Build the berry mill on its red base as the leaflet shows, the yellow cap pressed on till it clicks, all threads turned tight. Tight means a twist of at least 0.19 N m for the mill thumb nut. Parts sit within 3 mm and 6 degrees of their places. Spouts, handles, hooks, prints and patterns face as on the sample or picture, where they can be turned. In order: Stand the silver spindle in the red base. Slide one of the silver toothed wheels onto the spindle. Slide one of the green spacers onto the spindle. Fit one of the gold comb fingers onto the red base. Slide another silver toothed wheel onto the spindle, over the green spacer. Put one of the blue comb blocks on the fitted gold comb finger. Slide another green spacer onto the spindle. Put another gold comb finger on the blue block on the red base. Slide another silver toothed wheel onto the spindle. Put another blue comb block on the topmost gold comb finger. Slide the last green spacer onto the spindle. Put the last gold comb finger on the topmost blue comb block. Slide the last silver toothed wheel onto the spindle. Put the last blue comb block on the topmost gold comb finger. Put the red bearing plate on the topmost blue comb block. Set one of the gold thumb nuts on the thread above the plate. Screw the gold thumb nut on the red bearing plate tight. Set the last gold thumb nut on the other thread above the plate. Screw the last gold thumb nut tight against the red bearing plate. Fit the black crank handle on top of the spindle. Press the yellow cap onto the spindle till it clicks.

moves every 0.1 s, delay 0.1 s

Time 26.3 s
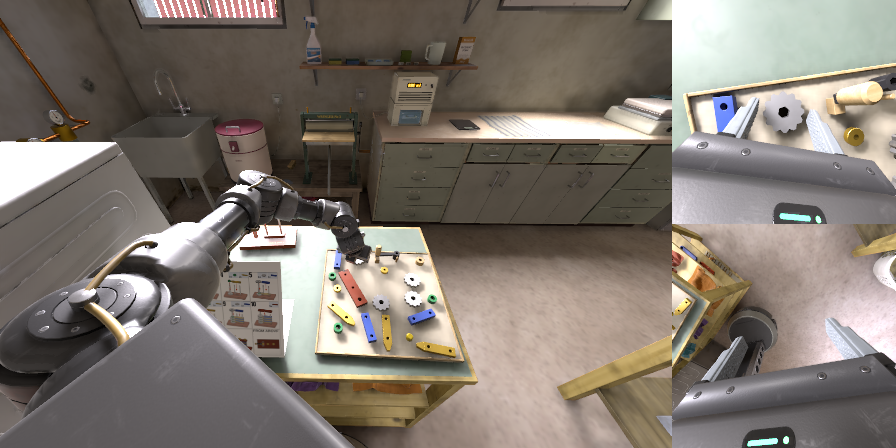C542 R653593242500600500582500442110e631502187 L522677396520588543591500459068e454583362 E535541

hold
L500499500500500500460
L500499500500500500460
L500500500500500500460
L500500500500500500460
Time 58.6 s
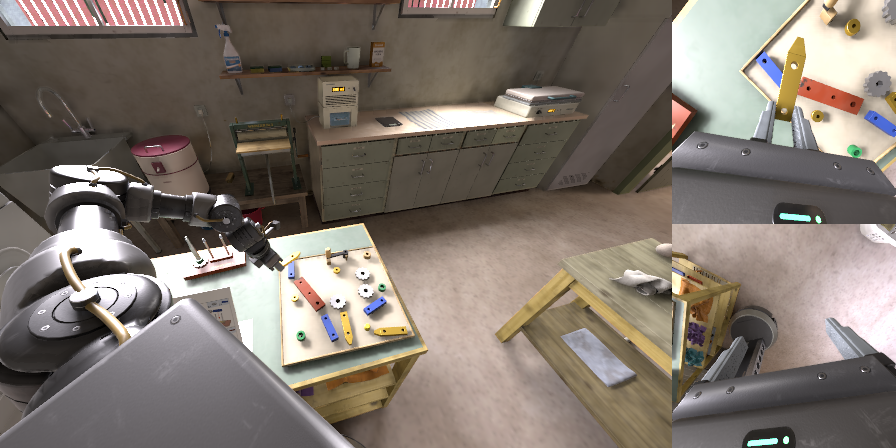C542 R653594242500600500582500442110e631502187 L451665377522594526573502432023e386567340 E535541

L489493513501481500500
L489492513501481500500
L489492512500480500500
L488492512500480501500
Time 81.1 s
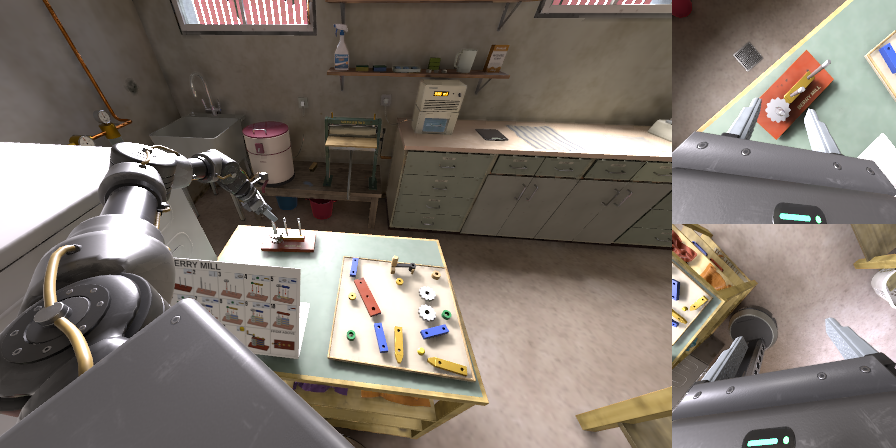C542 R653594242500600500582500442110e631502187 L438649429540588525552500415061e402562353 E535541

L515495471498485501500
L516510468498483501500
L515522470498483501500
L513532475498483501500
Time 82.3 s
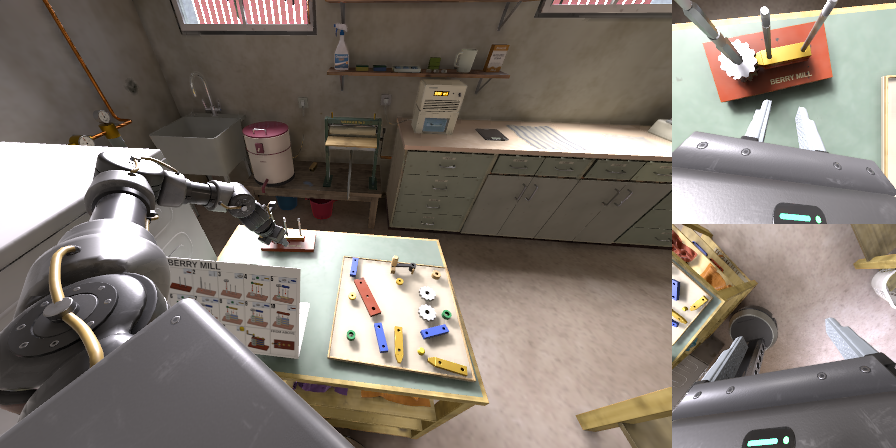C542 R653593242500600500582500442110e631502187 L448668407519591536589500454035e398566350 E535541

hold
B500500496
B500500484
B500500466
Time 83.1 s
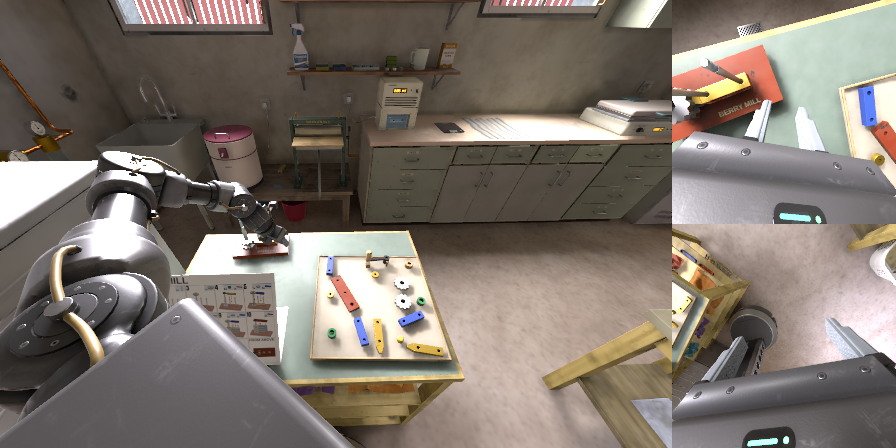C542 R653594242500600500582500442110e632502190 L449668407519591536589499454035e395566347 E535541

L500500500 B500500438
B500500449
B500500464
L498500500 B500500482
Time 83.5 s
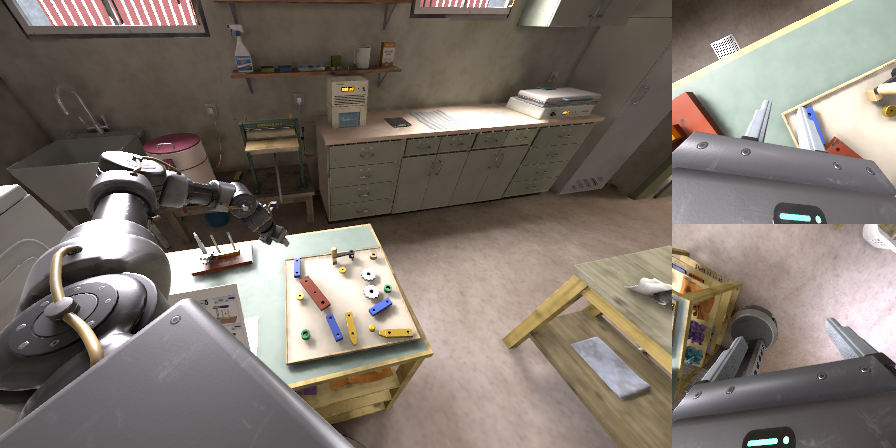C542 R653594242500600500582500442110e631502188 L449668408519591536589500454035e397566349 E535541

R499500502 L497500500
R499499503
R499499502
hold
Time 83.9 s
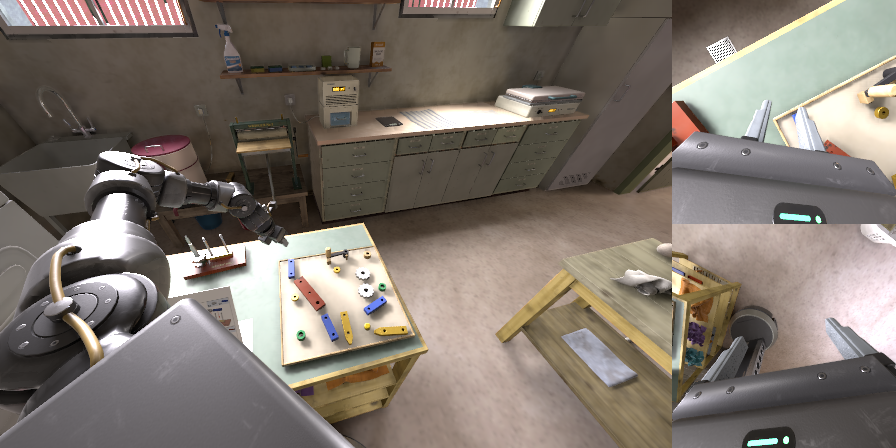C542 R653593242500600500582500442110e631502187 L448668407519591536589500454035e398566350 E535541

hold
L503497494500496500500
L505496488499492500500
L508499481499487501500
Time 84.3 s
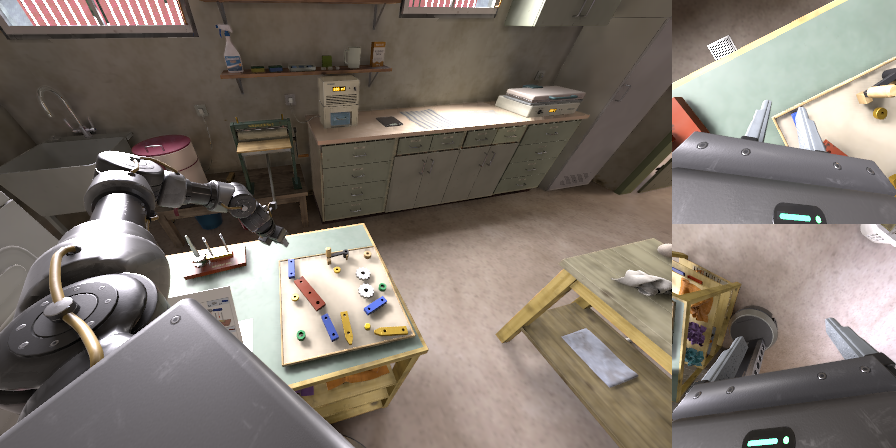C542 R653594242500600500582500442110e631502187 L449667406518591536590499457035e398566350 E535541

L510504477498484501500
L512507475498482501500
L512508476498481501500
L511510476498480501500
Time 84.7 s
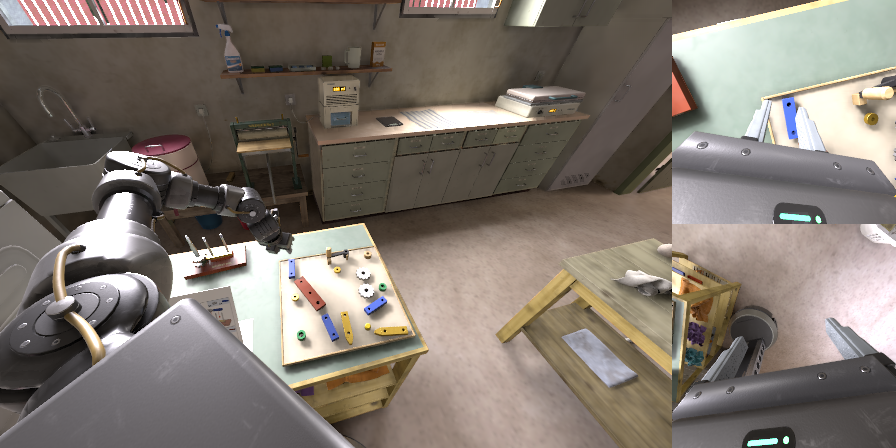C542 R653593242500600500582500442110e631502187 L453669396508592537598500480035e401566351 E535541

L510511476498481500500
L509511478498483500500
L508511481498486500500
L506510487498490500500
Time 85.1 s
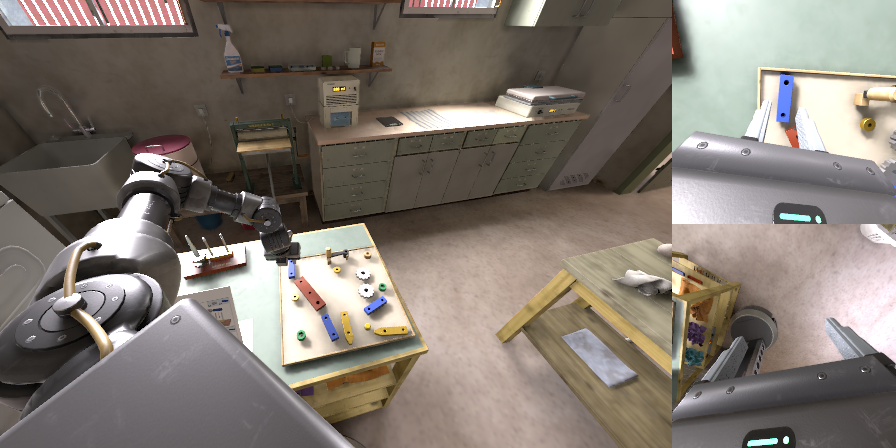C542 R653594242500600500582500442110e631502187 L457674387498593536600500506035e408569355 E535541

L504508491499493500500
L502505495e508499504
L500502498500499500500e504498502
hold
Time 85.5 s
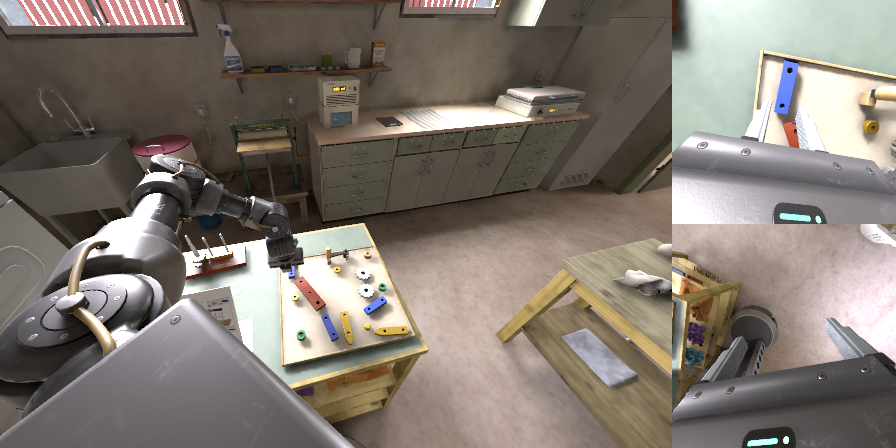C542 R653594242500600500582500442110e631502187 L458676383495594534599500514035e413571357 E535541

hold
L500508500
L500516501499500500500
L499521501
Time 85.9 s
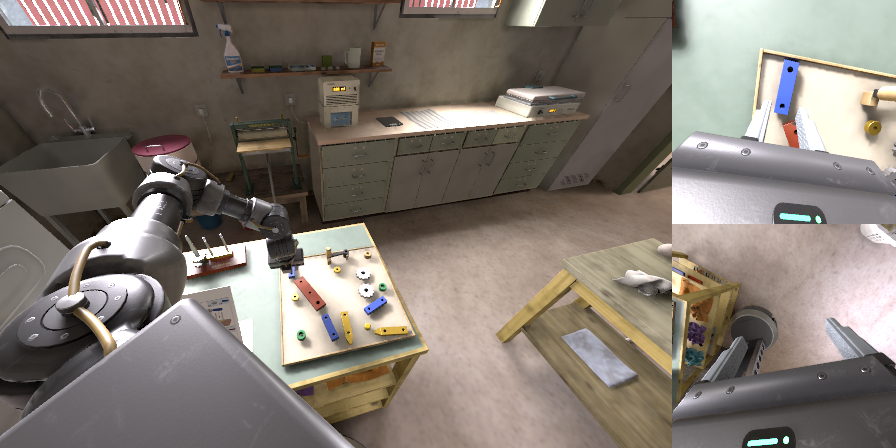C542 R653593242500600500582500442110e631502187 L459679383495594534599500514035e414572358 E535541

L499521500
L500517499
L500512500
L500507499
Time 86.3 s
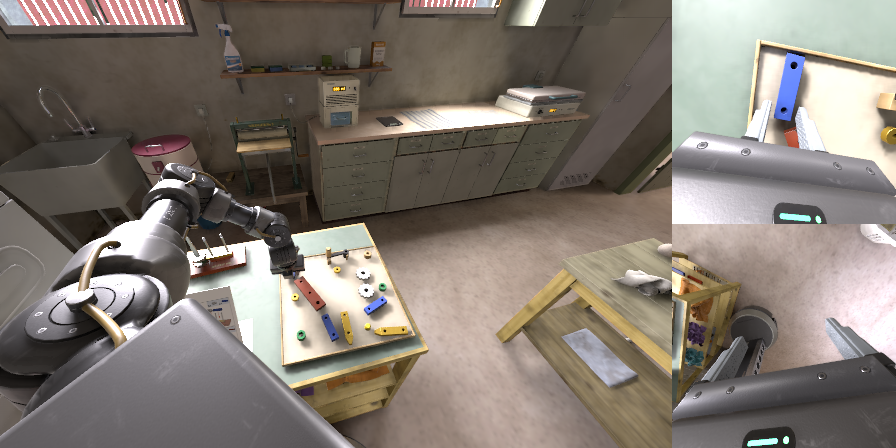C542 R653593242500600500582500442110e631502187 L458687384495594533599500514035e417576358 E535541

L500502500
hold
L500499500500499500465
L500500500
L500500500
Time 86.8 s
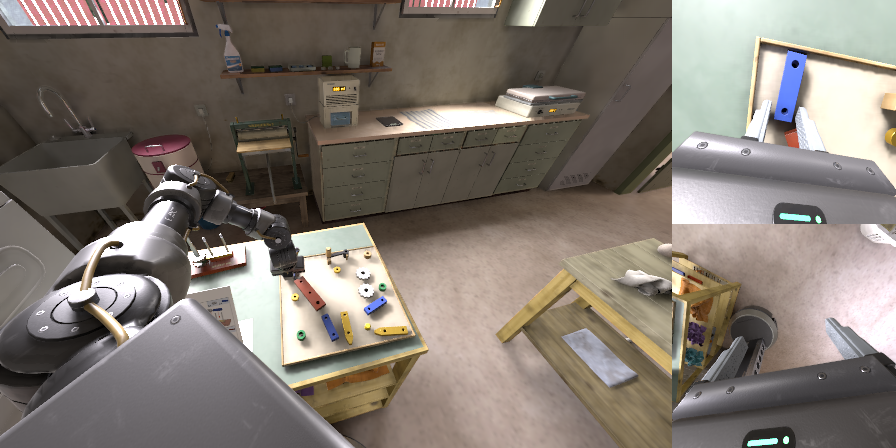C542 R653593242500600500582500442110e631502187 L458688384495594533599500514035e417577358 E535541

hold
hold
hold
L500490500
L499480500500498500500
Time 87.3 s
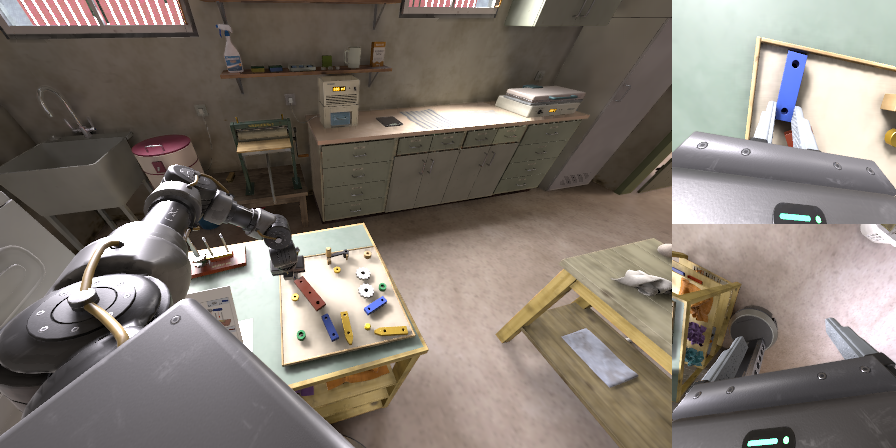C542 R653593242500600500582500442110e631502187 L458688384495594533599500515022e417577358 E535541

L495471502500492500500
L490468503500486500500
L485469505500483501500
L481472506500482501500e495483500
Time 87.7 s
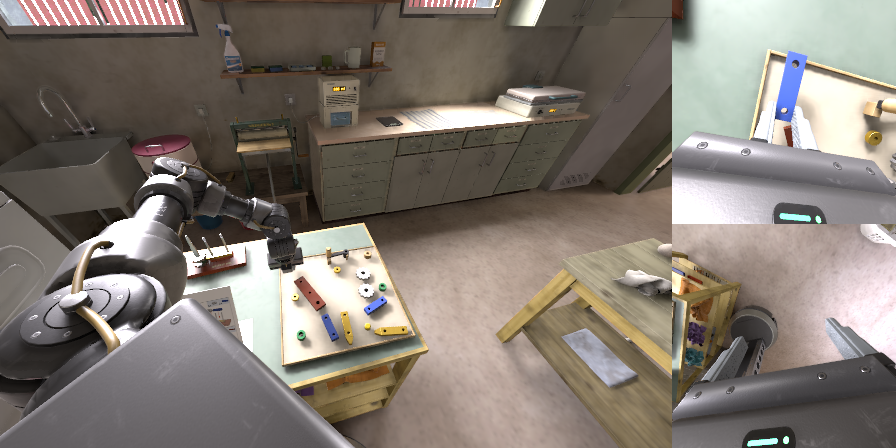C542 R653593242500600500582500442110e631502187 L456677384492594533597500526022e414572357 E535541

L478476508500481501500
L477480508499481501500
L476482508499481501500
L476483507500481501500
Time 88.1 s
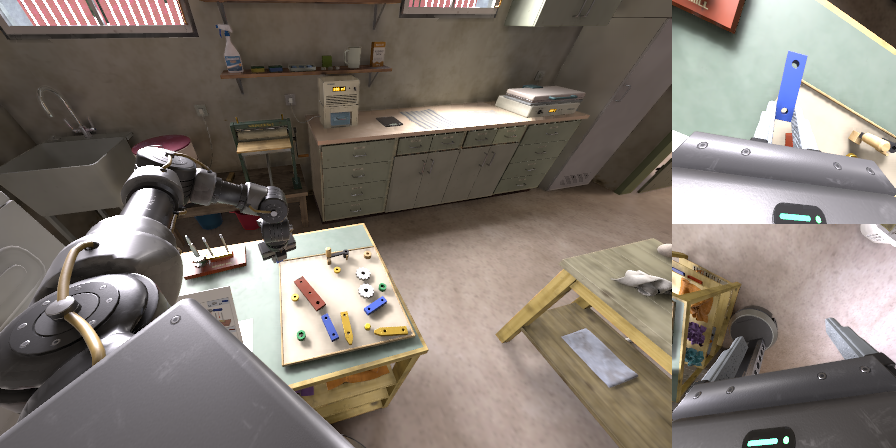C542 R653594242500600500582500442110e631502187 L448667387482594529586501550022e411566357 E535541

L476485508500481501500
L477487508500482500500
L477488508500481500500
L476488507499481501500
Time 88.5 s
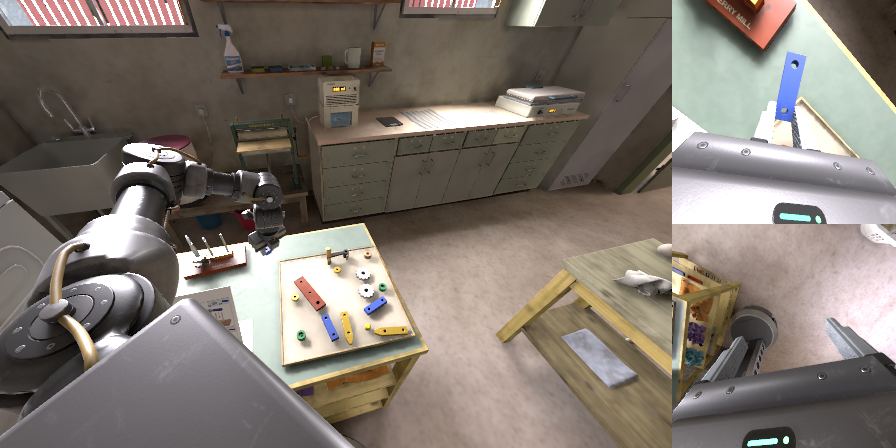C542 R653594242500600500582500442110e631502187 L438660391475594522569501572022e408564355 E535541

L476489507499481501500
L476490508500482500500e498491500
L476490508500482500500e499490500
L476490508499482501500e501493501
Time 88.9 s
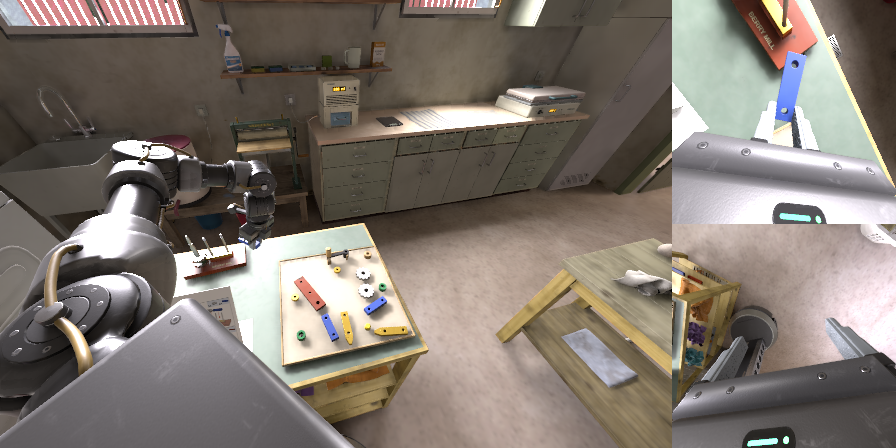C542 R653593242500600500582500442110e631502187 L427656394470594514547502588022e406561355 E535541

L476491508499481501500e502496501
L475492508500481500500
L475492508500482500500
L474493508500482501500
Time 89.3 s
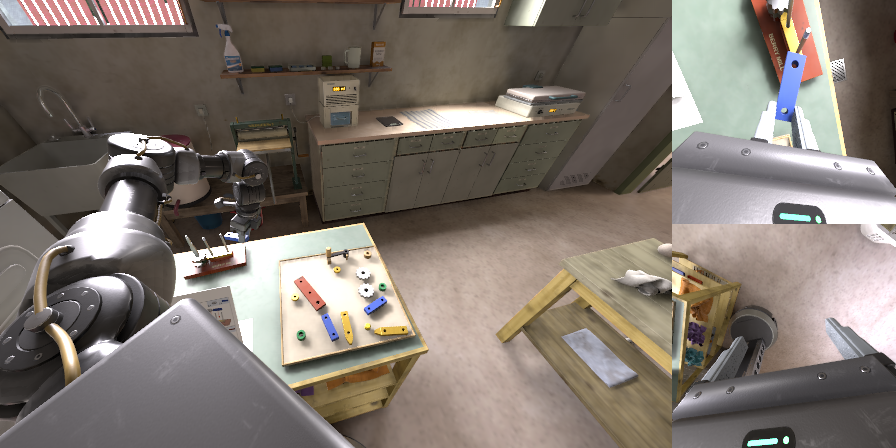C542 R653593242500600500582500442110e631502187 L417651397467594504521503598022e406559355 E535541

L473493509499482501500
L472494510499482500500
Re500499500 L471495510500482500500e511499506
L471497510500482500500e515501507
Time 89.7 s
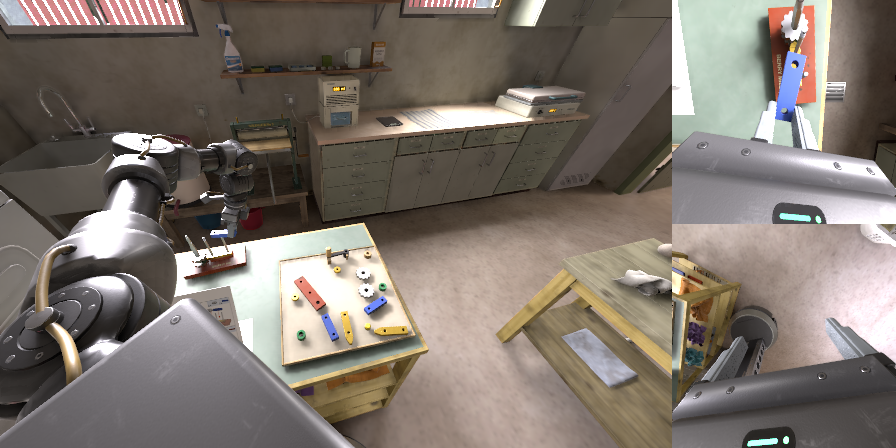C542 R653593242500600500582500442110e631502187 L407649401467594495498504600022e408559356 E535541

L474499510500485500500e519505509
L477503508500488501500
L486508505500492501500
L494511502
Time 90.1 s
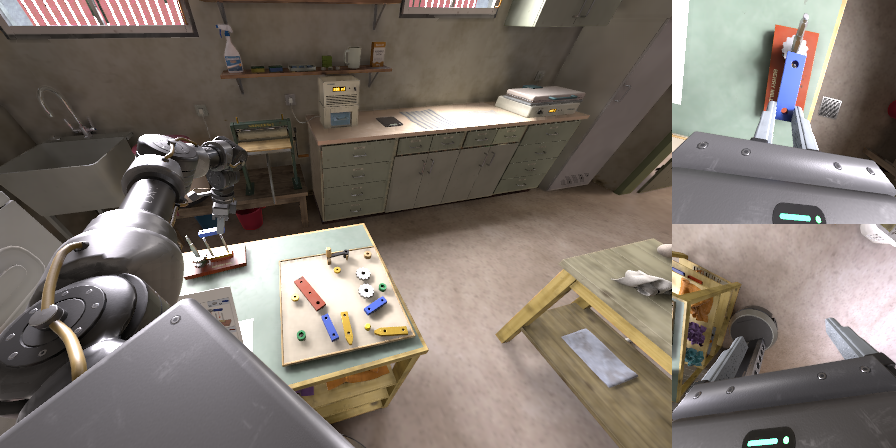C542 R653594242500600500582500442110e631502187 L395649405470594486472505596022e415562359 E535541

L498507501500499500500
L499502500
hold
hold
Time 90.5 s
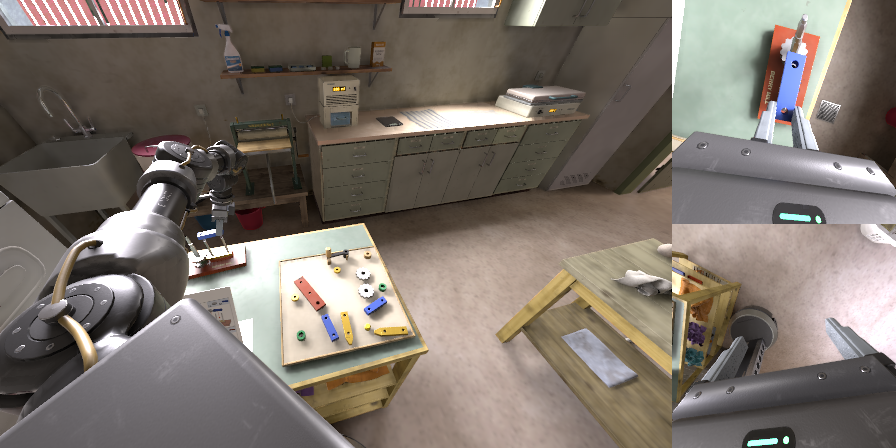C542 R653594242500600500582500442110e631502187 L393652406470594485469505595022e419565360 E535541

hold
L500501500
L500502500500500501500
L500503500
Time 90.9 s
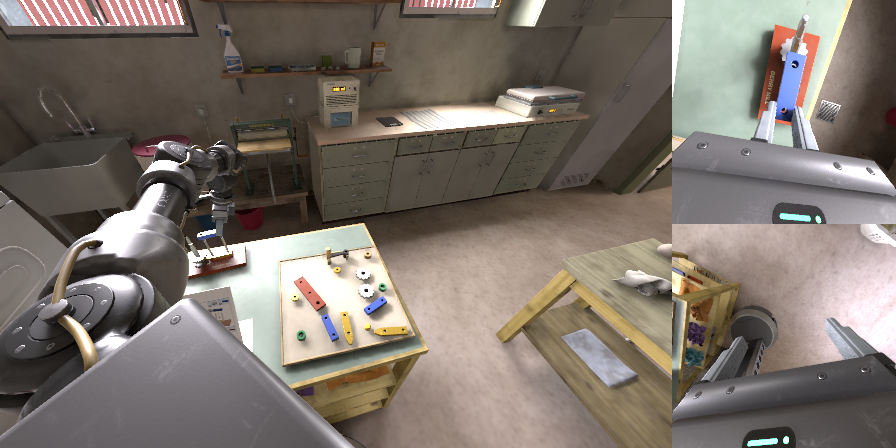C542 R653594242500600500582500442110e631502187 L393652406470594485469505595022e418565360 E535541

L500504500
L500505500
L500506500
L500506500
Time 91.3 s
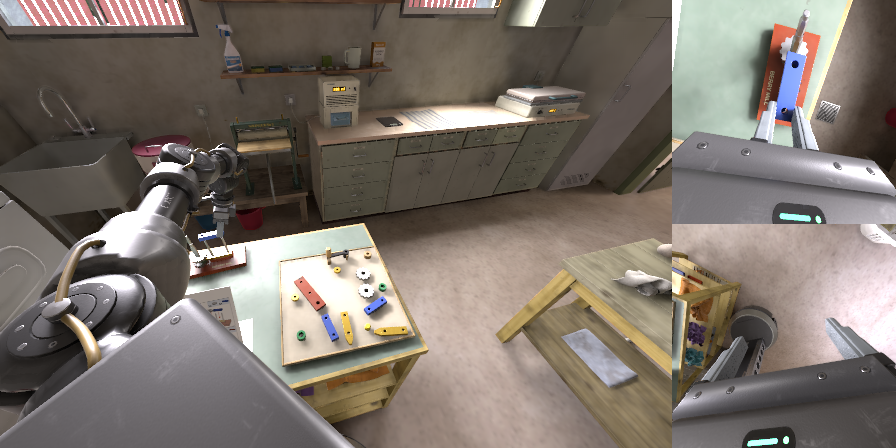C542 R653594242500600500582500442110e631502187 L393654406469594485469505595022e419567360 E535541

L500505500
L500504500
hold
L500502500
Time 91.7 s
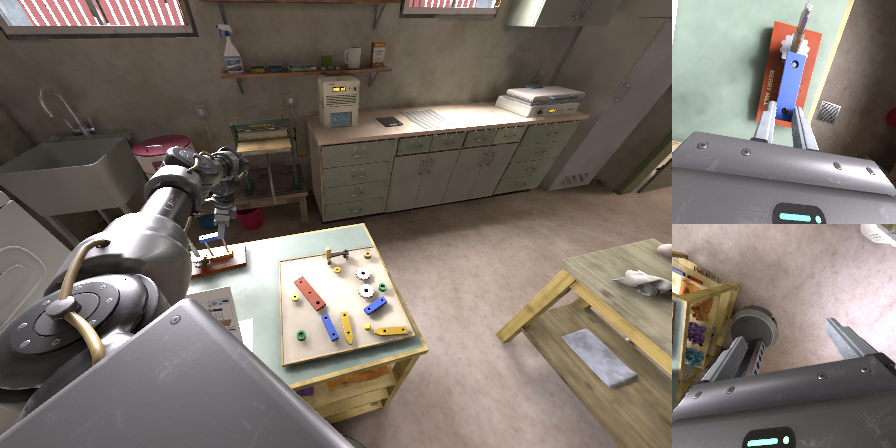C542 R653594242500600500582500442110e631502187 L393656406469594485469505595022e421569360 E535541

hold
L500501500
L500501500
L500502500
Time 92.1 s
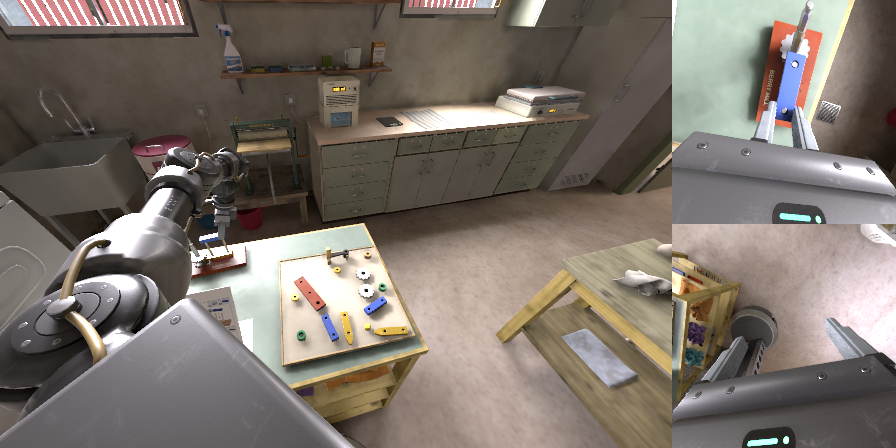C542 R653594242500600500582500442110e631502187 L393657406469594485469505595022e421569360 E535541

L500502500
hold
hold
L500508500503500501500
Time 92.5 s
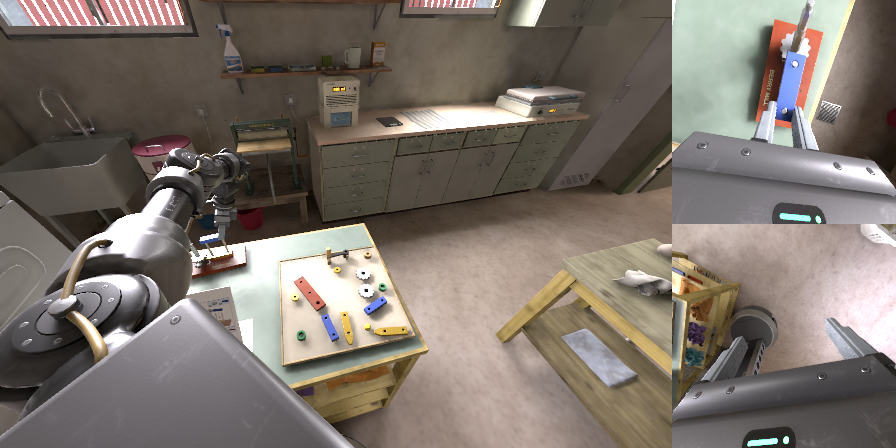C542 R653594242500600500582500442110e631502187 L393658406469594485469505595022e421570360 E535541

L500516499505500502500
L500524499504500501500
L500529500
L500531500
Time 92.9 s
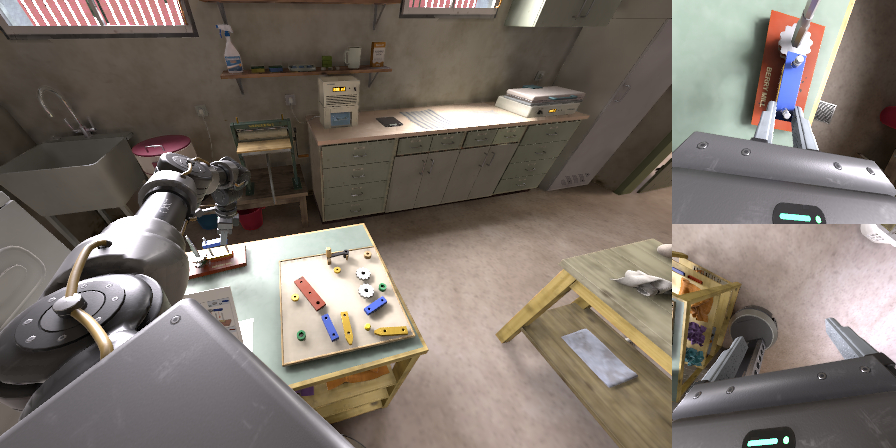C542 R653594242500600500582500442110e631502187 L393665406468594490469500595022e417571359 E535541

L500529500
L500523500
L500515500500500500510
L500507500500500500507
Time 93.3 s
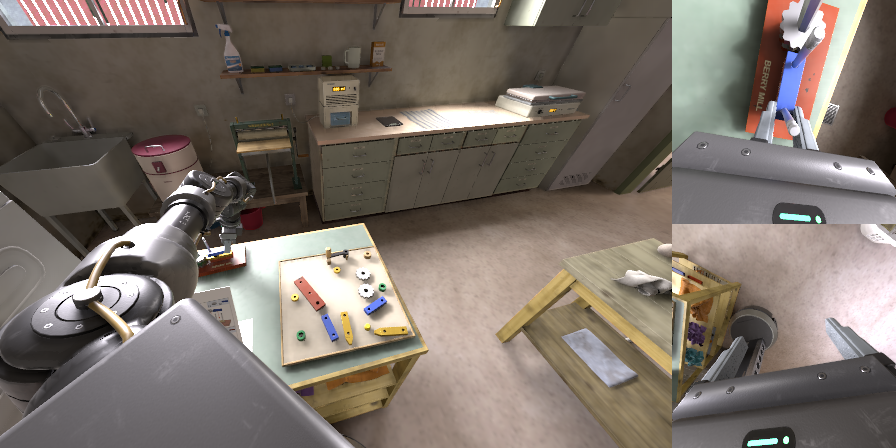C542 R653594242500600500582500442110e631502187 L393676405468594489469500595022e424582359 E535541

hold
hold
hold
hold
L500492499
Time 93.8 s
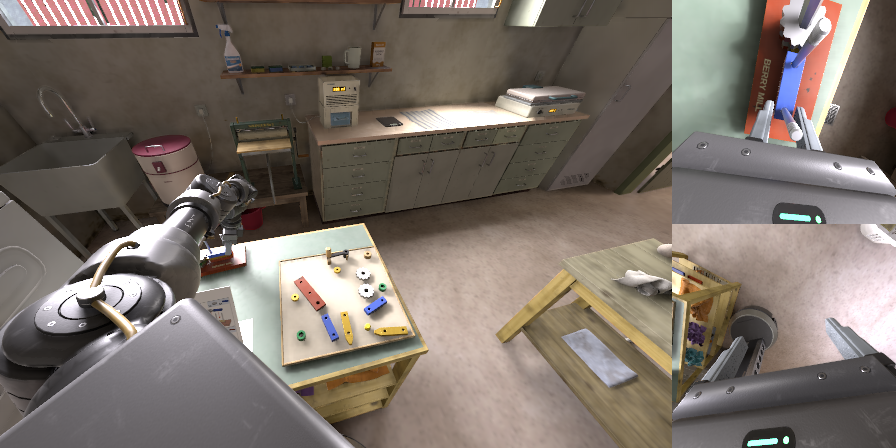C542 R653594242500600500582500442110e631502187 L393677406468594489469500595029e426584359 E535541

L501484500
L507480502
L516481504500500500510
L531484505
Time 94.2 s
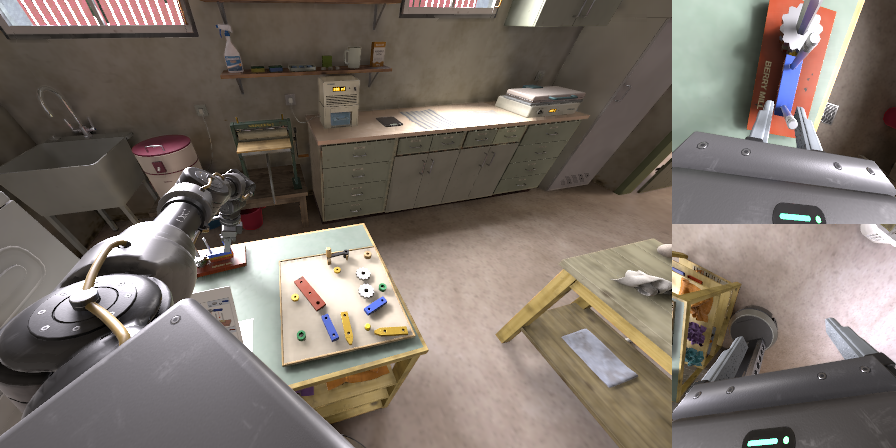C542 R653594242500600500582500442110e631502187 L394672406468594490469500595029e423579359 E535541

L543487504
L549490498499501501500
L550492490
L547495481500500501500e501484503
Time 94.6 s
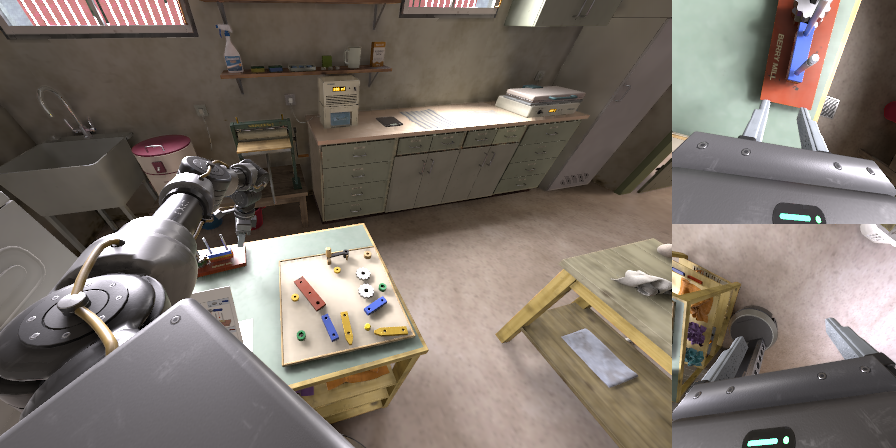C542 R653594242500600500582500442110e631502187 L410667407467594490469500595039e426573361 E535541

L543497474500500501500e499483502
L536500466499500501500e498485501
L530502462e495489500
L521504463
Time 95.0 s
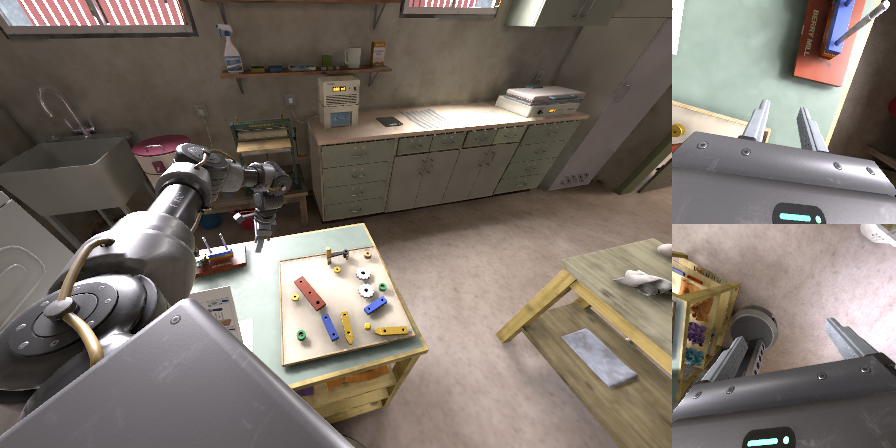C542 R653594242500600500582500442110e631502187 L429665397465593490470499595039e426567362 E535541

L514506468499500500500
L508507476
L504507485
L502505493
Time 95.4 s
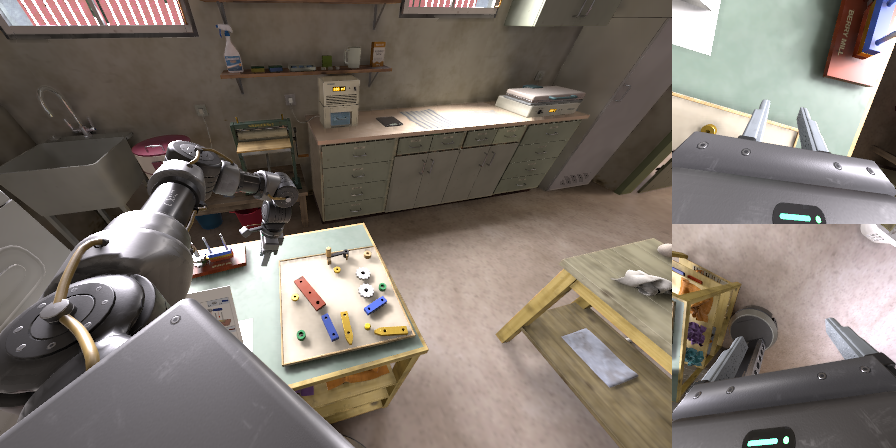C542 R653593242500600500582500442110e631502187 L436667384465593489470499595039e423566361 E535541

hold
hold
hold
B500500501
B500500509
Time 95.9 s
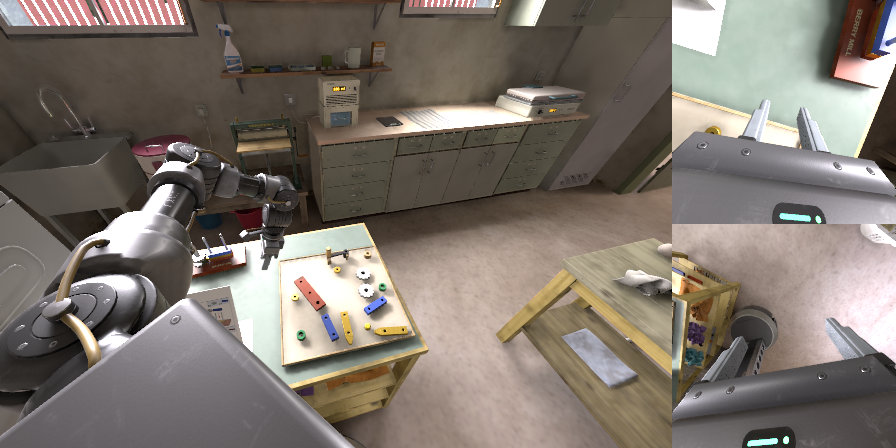C542 R653593242500600500582500442110e631502187 L436668382465593489470500595039e423567361 E535541

B500500525
R499499502 L498500500 B500500543
R498499503 B500500557
L497501500 B500500565
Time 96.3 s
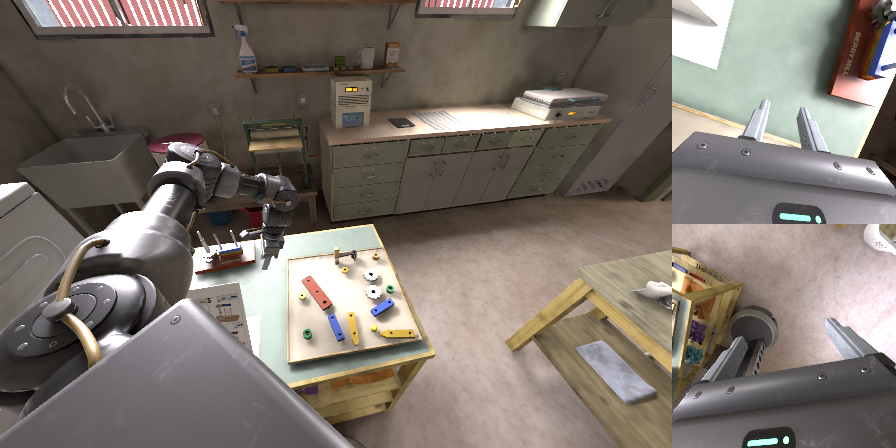C542 R653594242500600500582500442110e631502190 L436668382465593489470500595039e419567360 E535541

L498501500 B500500568
B500500564
B500500555
B500500544
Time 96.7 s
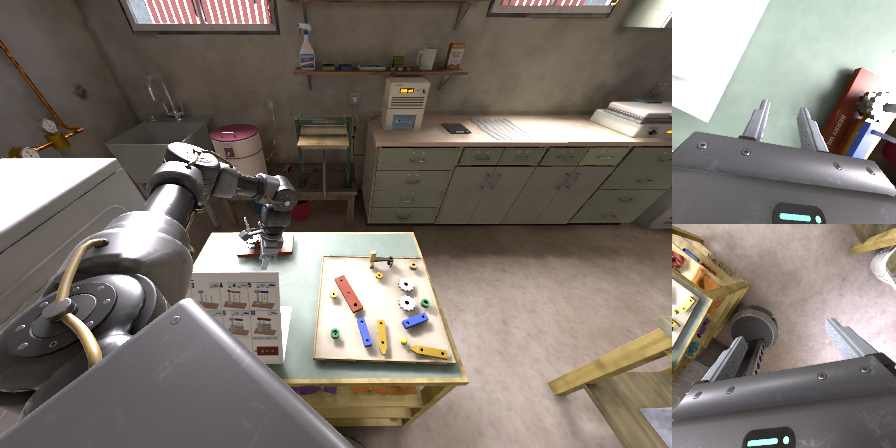C542 R653593243500600500582500442110e632501190 L436668381465593489470500595039e420566359 E535541

B500500527
R501500499 L502499500
R501500498 L503499500
L502499500500500501500
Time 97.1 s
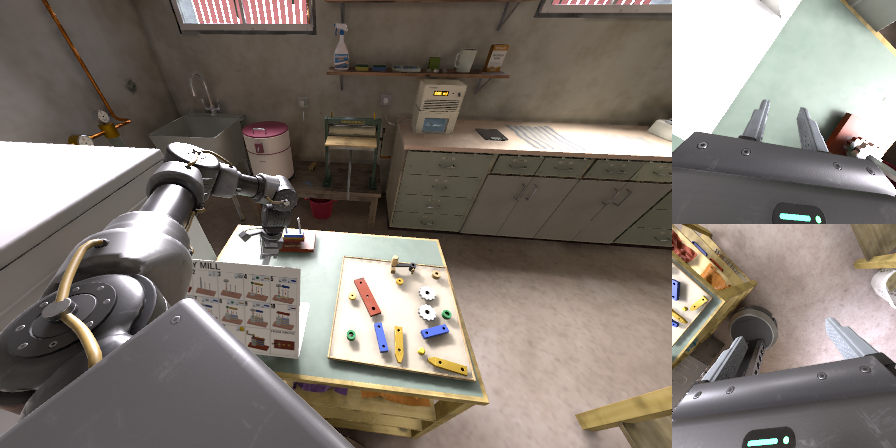C542 R653593243500600500582500442110e631501187 L436668381465593489470500595039e423566361 E535541

hold
R500500500
hold
hold
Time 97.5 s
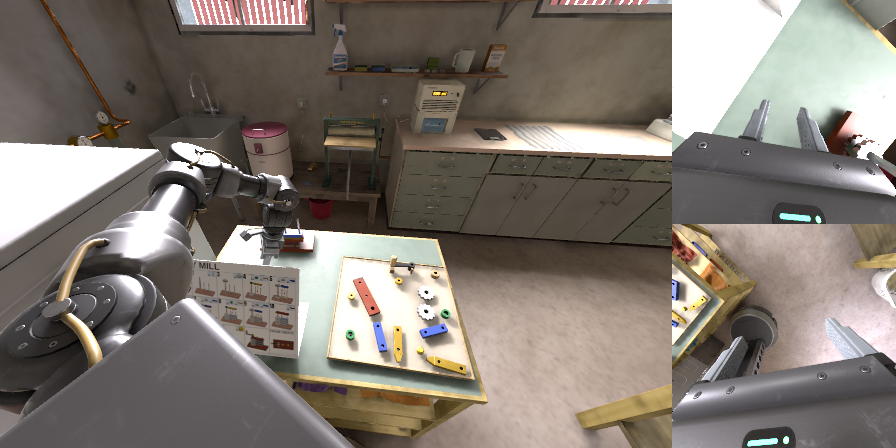C542 R653593243500600500582500442110e630502187 L436668382464593489470500595039e423567362 E535541

hold
hold
L503491500
L508481500e504486503
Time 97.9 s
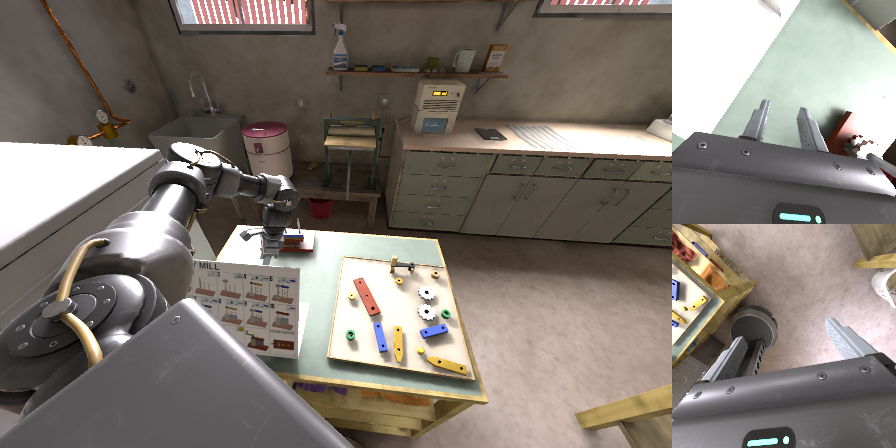C542 R653593242500600500582500442110e631502187 L436668382464593489470500595039e423567361 E535541

L520474499500500501500e517475506
Re500500501 L533471497e529473508
L544474494499501501500e539475507
L549479491499501502500e541481507
